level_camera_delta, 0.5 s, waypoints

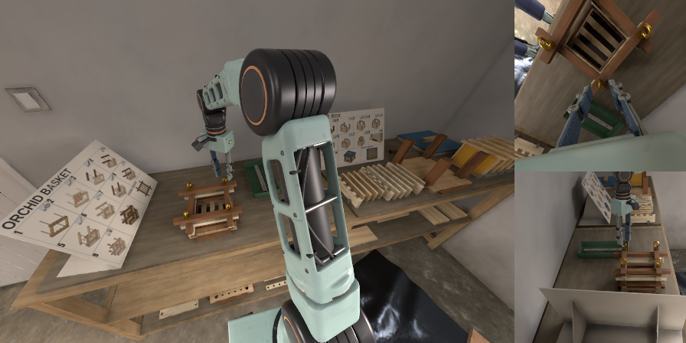R -134 441 519, 0 100 1, -92 0 39, 40. Base. Camera 630, 0 64 77, 100 0 0

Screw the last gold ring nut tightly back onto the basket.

R528416461499441500581 B500500500
